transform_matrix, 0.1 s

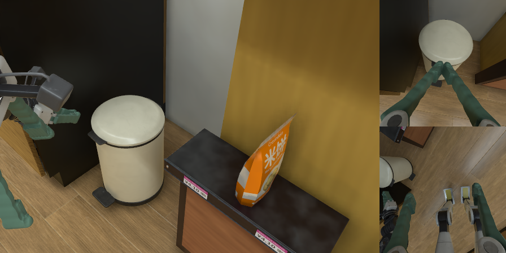R 353 35 772, 10 10 -99, 0 -99 -10, 124. L 287 461 488, 50 55 -67, 75 -66 1, 0. Camera 527 -262 1142, 9 72 -69, 100 -7 6
right matrix: 0.995 0.005 0.097 0.353 -0.005 -0.995 0.101 0.035 0.097 -0.101 -0.990 0.772; gripper: 0.124
left matrix: 0.440 0.749 0.495 0.287 0.504 -0.663 0.554 0.461 0.744 0.005 -0.669 0.488; gripper: 0.000

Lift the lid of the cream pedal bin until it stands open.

right matrix: 0.995 0.005 0.097 0.353 -0.005 -0.995 0.101 0.034 0.097 -0.101 -0.990 0.770
left matrix: 0.442 0.748 0.494 0.286 0.504 -0.663 0.553 0.459 0.742 0.005 -0.671 0.485
